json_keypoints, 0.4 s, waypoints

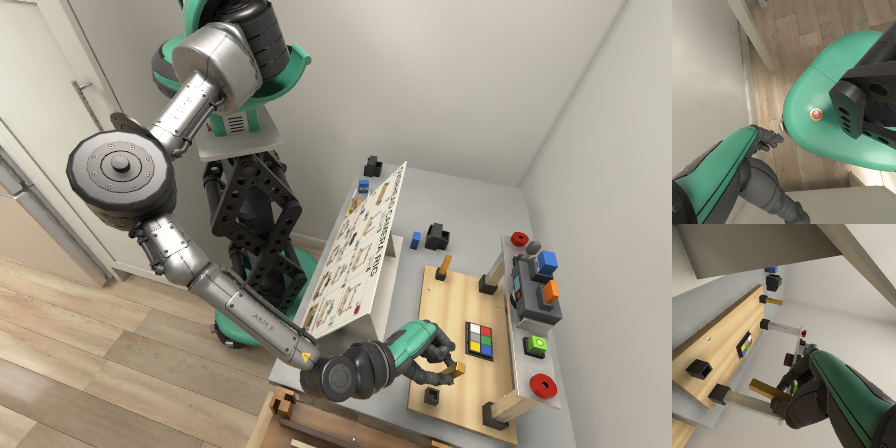R 168 -684 980, 66 -58 -48, 68 73 7, 3, tips 18 33 124, 18 57 125, 6 45 63, -10 43 56, -22 42 51. L 70 270 516, -64 5 -76, -74 23 64, 96, tips 15 12 123, 21 -106 124, 4 -106 125, -13 -107 122, -28 -104 102. Base. Camera -77 -771 1484, 28 64 -72, 92 -38 3
{"right": {"points": [88.1, -614.9, 1036.8, 159.8, -692.6, 979.0, 175.3, -676.1, 980.5], "thumb": [17.9, 33.1, 124.0], "index": [17.6, 56.5, 125.4], "middle": [6.3, 45.1, 62.5], "ring": [-10.0, 43.2, 55.5], "little": [-21.9, 42.1, 51.0]}, "left": {"points": [146.9, 263.9, 607.8, 26.9, 283.5, 553.1, 112.4, 257.1, 479.2], "thumb": [15.1, 12.1, 123.1], "index": [21.1, -105.7, 124.2], "middle": [4.0, -106.2, 125.3], "ring": [-12.5, -106.9, 121.6], "little": [-28.2, -104.4, 102.2]}, "base": [0.0, 0.0, 0.000]}

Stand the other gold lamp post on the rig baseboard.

{"right": {"points": [83.9, -614.2, 957.4, 161.5, -691.3, 907.1, 174.2, -675.9, 907.1], "thumb": [19.2, 49.1, 118.8], "index": [19.2, 40.5, 119.1], "middle": [6.3, 44.6, 63.2], "ring": [-10.2, 43.5, 55.3], "little": [-21.3, 41.6, 51.3]}, "left": {"points": [147.2, 264.2, 607.6, 27.3, 283.8, 552.9, 112.8, 257.4, 479.1], "thumb": [15.0, 12.0, 123.1], "index": [21.1, -105.6, 124.2], "middle": [3.9, -106.2, 125.3]}}
